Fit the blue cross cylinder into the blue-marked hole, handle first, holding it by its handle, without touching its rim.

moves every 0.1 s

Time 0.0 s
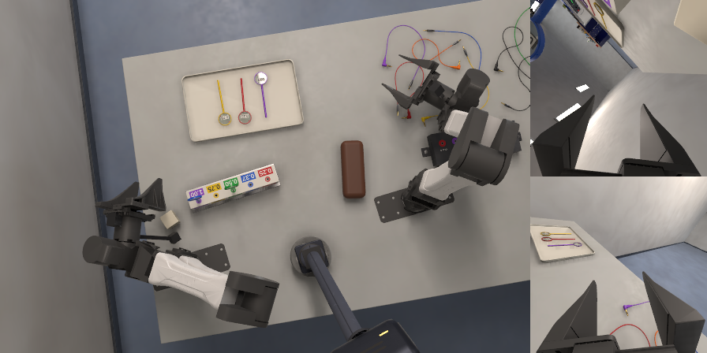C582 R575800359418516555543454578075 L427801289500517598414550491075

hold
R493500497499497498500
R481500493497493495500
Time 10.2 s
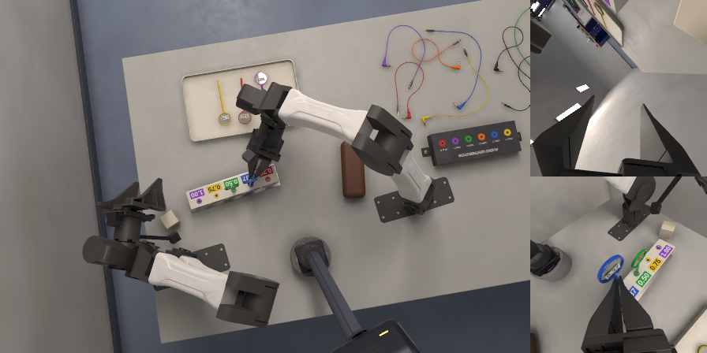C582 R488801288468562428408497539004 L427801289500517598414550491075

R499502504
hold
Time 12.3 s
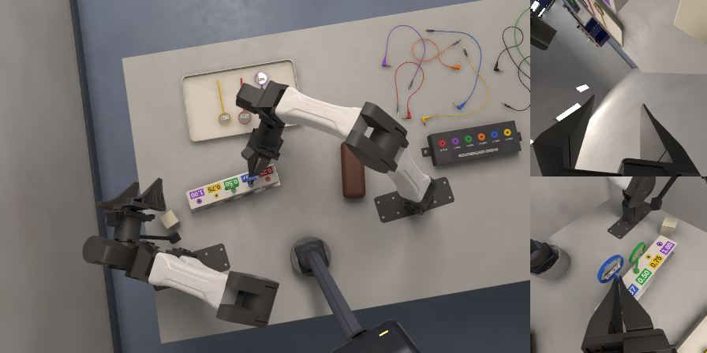C582 R488804290468560426408500539004 L427801289500517598414550491075

R501529505
R501532505503500497500
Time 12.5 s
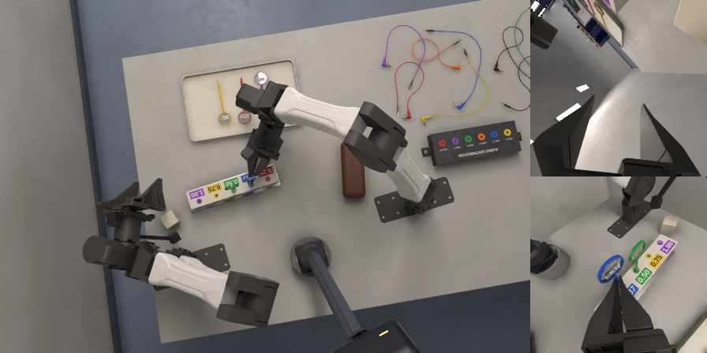C582 R488805290469560426408500539004 L427801289500517598414550491075

R502533504
R503532504
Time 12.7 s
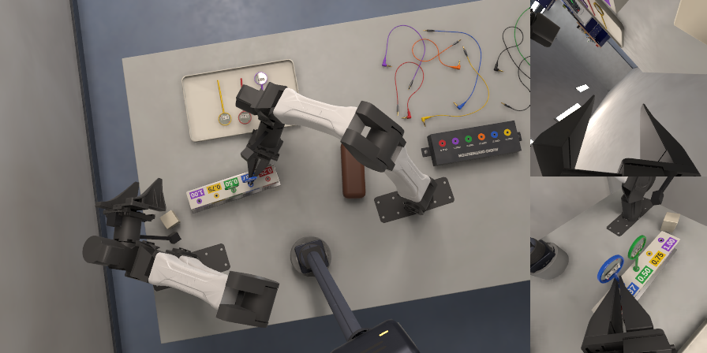C582 R488808290469560426408501539004 L427801289500517598414550491075

R503529503503500497500
R503527503
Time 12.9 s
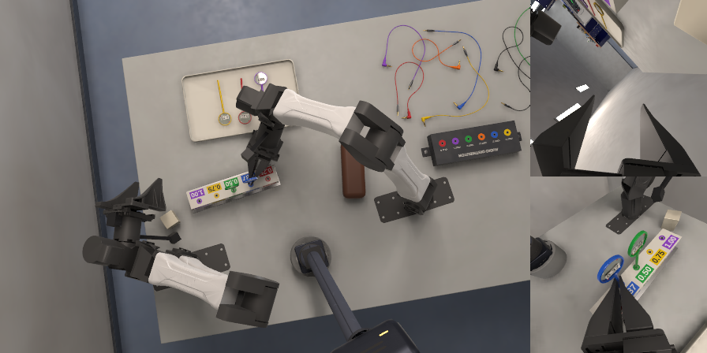C582 R488809290469560427408500539004 L427801289500517598414550491075

R503524503
R504522503
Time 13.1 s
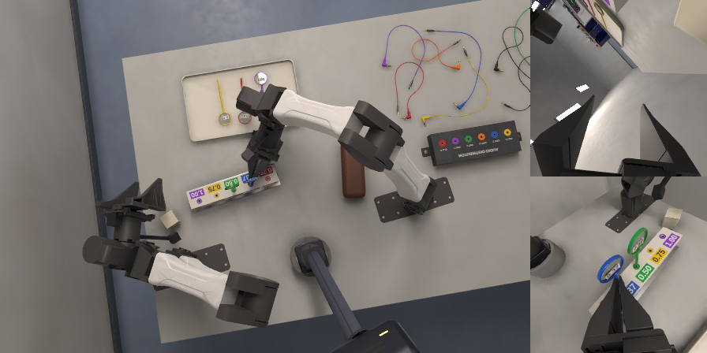C582 R488810290469560427408500539004 L427801289500517598414550491075

hold
hold
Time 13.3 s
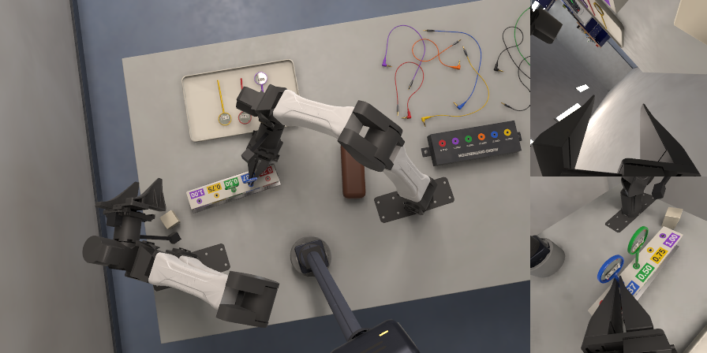C582 R488811290469561427408500539004 L427801289500517598414550491075

hold
hold
R503518503502501496520
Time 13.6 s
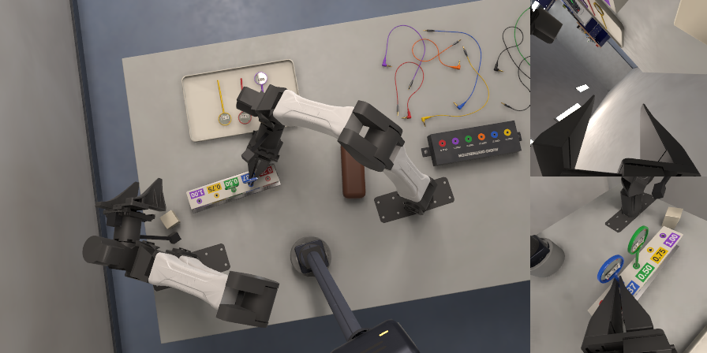C582 R488811290469561427408500539004 L427801289500517598414550491075

hold
R503517503
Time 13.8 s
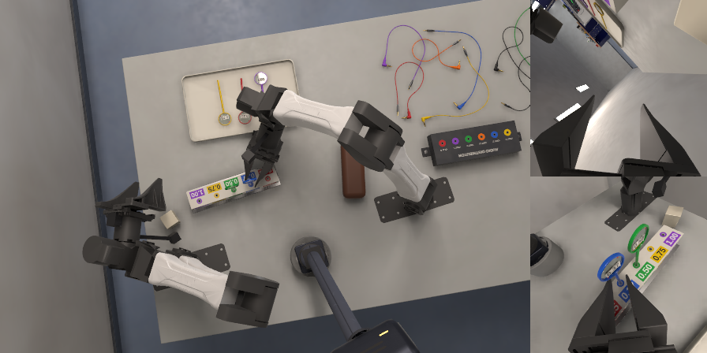C582 R488812290469561427408499539024 L427801289500517598414550491075

hold
R504511504500500497500
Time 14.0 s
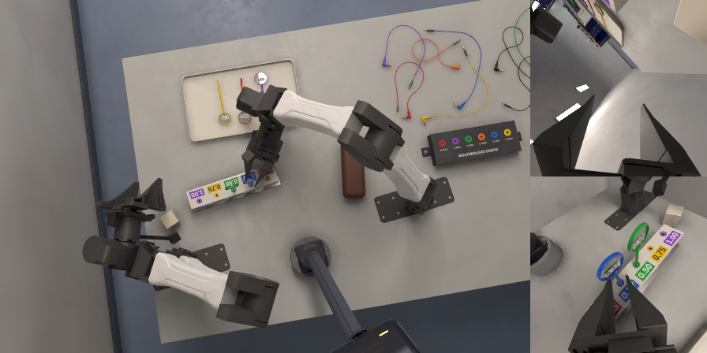C582 R488812290469561428408499539024 L427801289500517598414550491075

R505505508500499498500
R508501514
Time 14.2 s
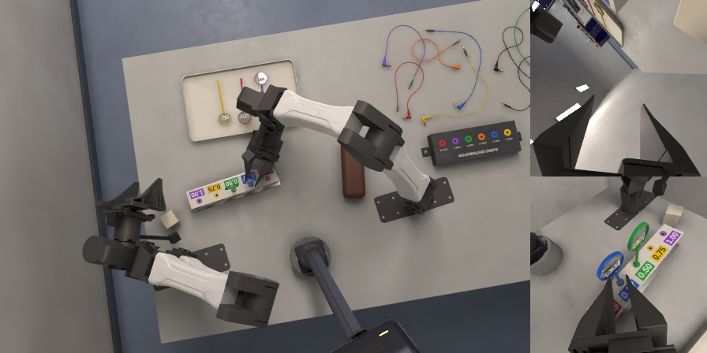C582 R489812290469561427408499539024 L427801289500517598414550491075

R511498521
R514493529500499498500
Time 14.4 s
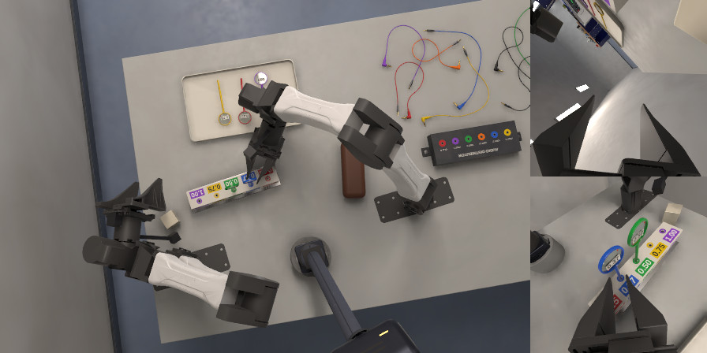C582 R490811293469561427408500539024 L427801289500517598414550491075

R517488534
R518486536
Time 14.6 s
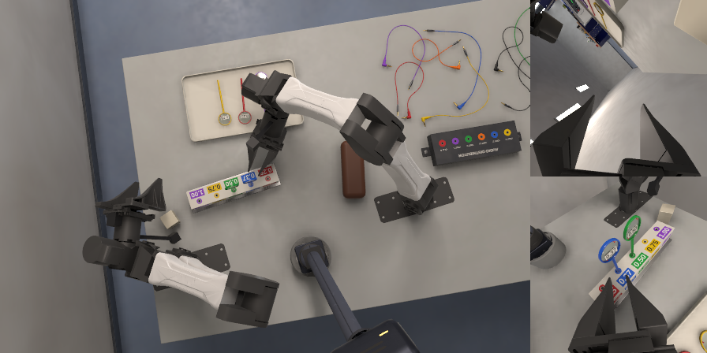C582 R491808298467561428408499540024 L427801289500517598414550491075

R518486533
R516488528499498497500
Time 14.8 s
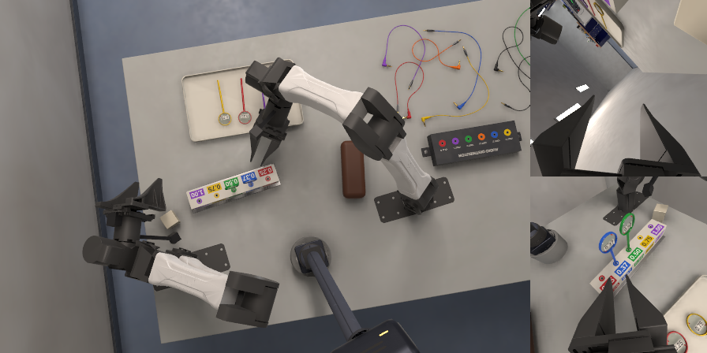C582 R492805304466561428409498541024 L427801289500517598414550491075

R513492522499498497500
R511496515
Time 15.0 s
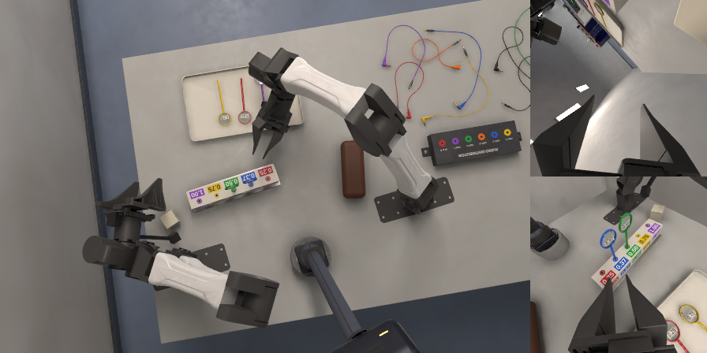C582 R494803307466561428409498541024 L427801289500517598414550491075

R508500509500499497500
R506503505500499497500
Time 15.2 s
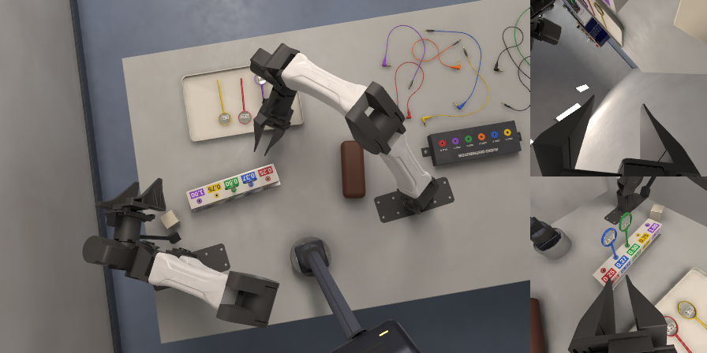C582 R495802308467561428409498541024 L427801289500517598414550491075

hold
hold
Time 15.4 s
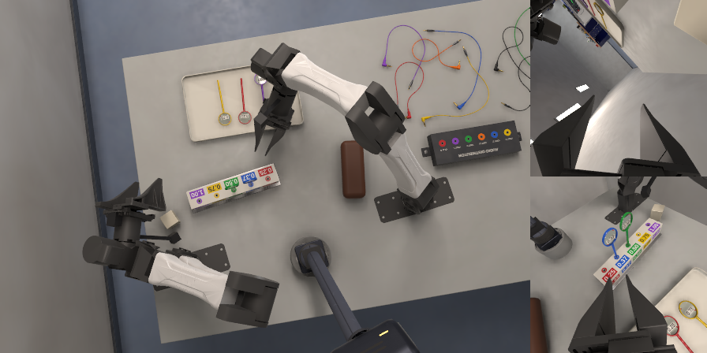C582 R495802308467561428409499541024 L427801289500517598414550491075

hold
hold
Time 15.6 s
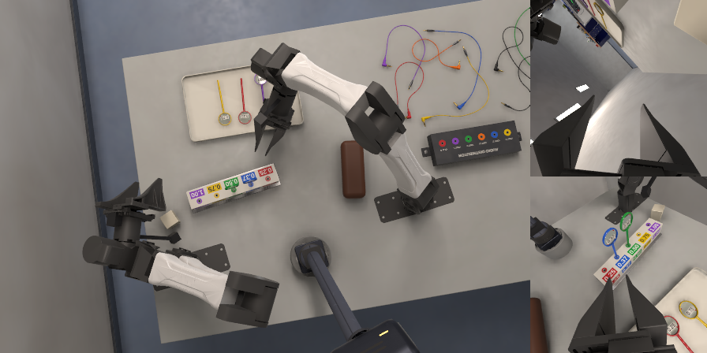C582 R495802308467561428409499541024 L427801289500517598414550491075

hold
hold
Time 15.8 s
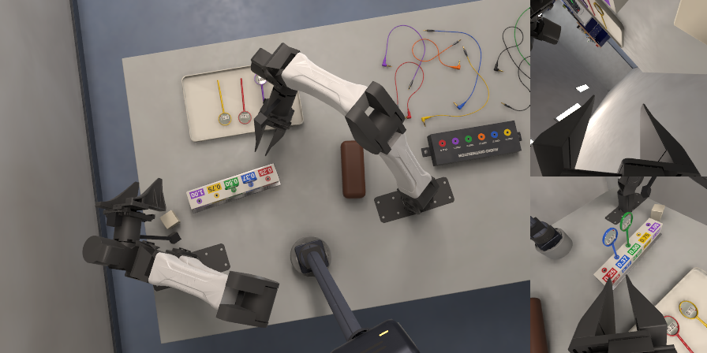C582 R495802308467561428409499541024 L427801289500517598414550491075

hold
hold
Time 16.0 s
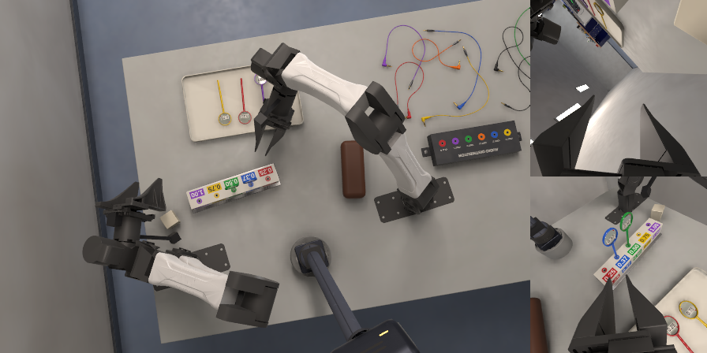C582 R495802308467561428409499541024 L427801289500517598414550491075

done
